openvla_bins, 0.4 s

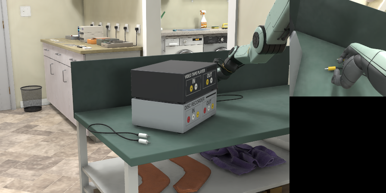R 280 11 1796, -29 95 8, -39 -19 90, 13, tips 23 34 128, 23 79 130, 8 52 90, -13 48 80. Base. Camera 440, -2 -98 -22

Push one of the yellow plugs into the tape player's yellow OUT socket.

117 149 129 130 131 125 28 128 128 128 128 128 128 128 128 128 128 128 128 128 128 128
